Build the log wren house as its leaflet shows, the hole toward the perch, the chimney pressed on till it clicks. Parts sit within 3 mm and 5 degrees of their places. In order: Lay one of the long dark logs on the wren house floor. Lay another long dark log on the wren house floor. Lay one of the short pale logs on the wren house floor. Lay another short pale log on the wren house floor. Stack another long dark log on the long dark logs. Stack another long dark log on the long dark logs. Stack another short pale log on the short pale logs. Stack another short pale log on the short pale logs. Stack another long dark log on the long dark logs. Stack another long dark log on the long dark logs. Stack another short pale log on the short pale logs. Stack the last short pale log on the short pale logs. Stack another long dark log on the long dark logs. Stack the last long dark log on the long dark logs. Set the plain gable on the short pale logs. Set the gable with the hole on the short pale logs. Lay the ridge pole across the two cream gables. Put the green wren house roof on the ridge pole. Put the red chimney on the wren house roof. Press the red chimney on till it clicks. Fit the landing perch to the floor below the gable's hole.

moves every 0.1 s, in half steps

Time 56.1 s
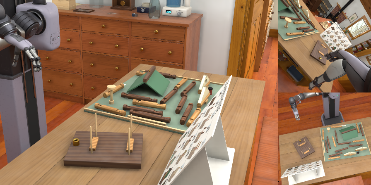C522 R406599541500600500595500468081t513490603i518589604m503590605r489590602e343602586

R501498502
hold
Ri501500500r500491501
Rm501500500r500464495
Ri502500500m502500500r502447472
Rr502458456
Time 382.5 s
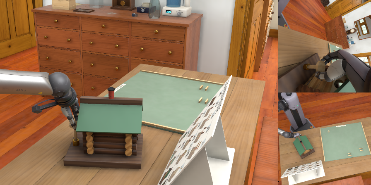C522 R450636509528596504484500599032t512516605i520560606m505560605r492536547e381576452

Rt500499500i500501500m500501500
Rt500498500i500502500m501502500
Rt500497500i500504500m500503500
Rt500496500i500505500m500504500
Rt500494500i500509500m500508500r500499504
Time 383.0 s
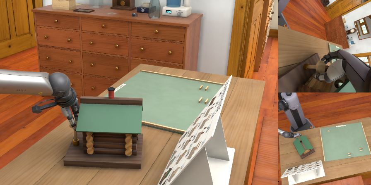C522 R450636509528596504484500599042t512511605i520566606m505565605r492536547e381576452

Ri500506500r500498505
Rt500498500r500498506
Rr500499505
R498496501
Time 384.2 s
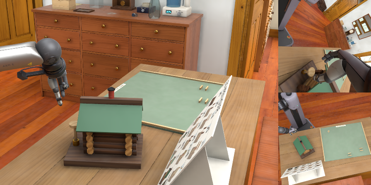C522 R441610502513599502484500599050t512508605i520570606m506570605r492534555e375572449

R478428464494498531500
R484448474496500524500
R489470486
hold
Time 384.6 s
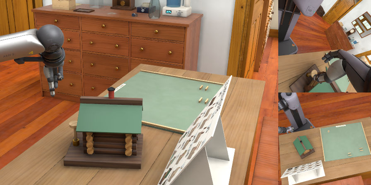C522 R438602497501600500484500599050t512508605i520570606m506570605r492534555e376569451

hold
hold
R500498503
hold
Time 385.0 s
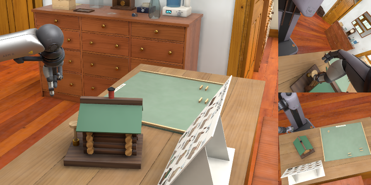C522 R438601497500600500484500599050t512508605i520570606m506570605r492534555e376569451

hold
hold
hold
hold
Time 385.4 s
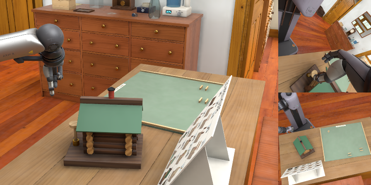C522 R438601497500600500484500599050t512508605i520570606m506570605r492534555e376569451

done
